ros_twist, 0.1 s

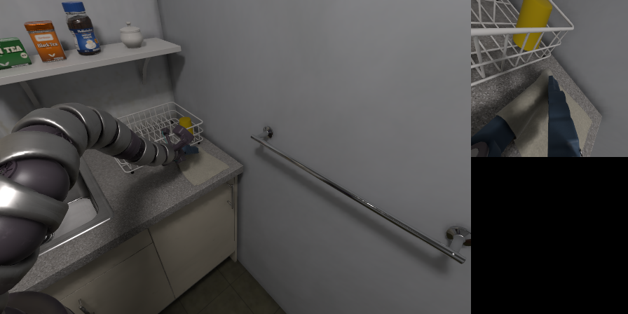R 706 472 954, 76 39 -52, 65 -49 58, 2. Camera 280 -316 1594, 52 60 -61, 76 -65 0

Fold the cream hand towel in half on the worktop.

twist: {linear: {x: 0.005, y: -0.012, z: -0.016}, angular: {x: -0.03, y: 0.44, z: 0.30}}
gripper: {position: 0.000}
